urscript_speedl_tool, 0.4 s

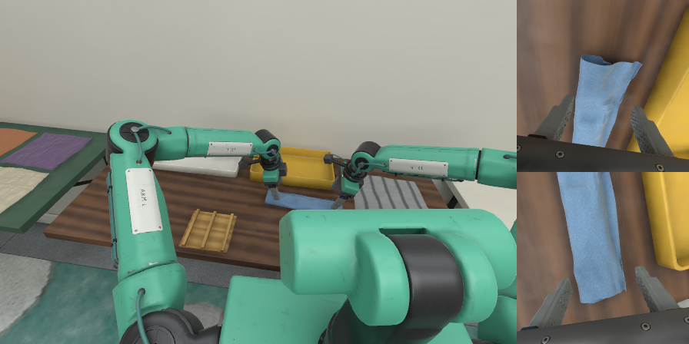R 288 634 679, -20 96 21, 17 -17 97, 78. L 93 633 713, 27 96 12, 18 -17 97, 70. Base. Camera 698, 2 62 78, 100 -4 0

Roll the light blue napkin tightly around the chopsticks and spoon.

speedl(in_tool([-0.039, -0.021, 0.070, -0.01, -0.06, 0.02]), a=5) # right
rq_move(74) # right
speedl(in_tool([0.017, -0.018, 0.075, 0.02, 0.07, 0.03]), a=5) # left
rq_move(92) # left
set_base([0.000, 0.000, 0.000])
